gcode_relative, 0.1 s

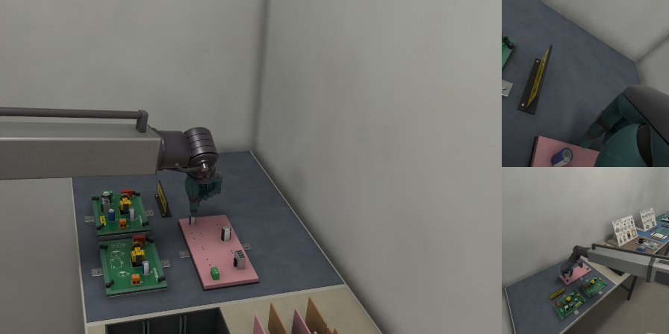R 827 300 61, -1 -1 -100, 36 93 -1, 9, tips 15 27 122, 15 67 122, 6 36 87, -9 32 78, -19 32 71. Base. Camera 565 -830 758, 29 84 -45, 95 -29 8

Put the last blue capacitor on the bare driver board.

G91 G1 X0.8 Y0.8 Z-0.4 A0.0 B0.0 C0.0 S9.4
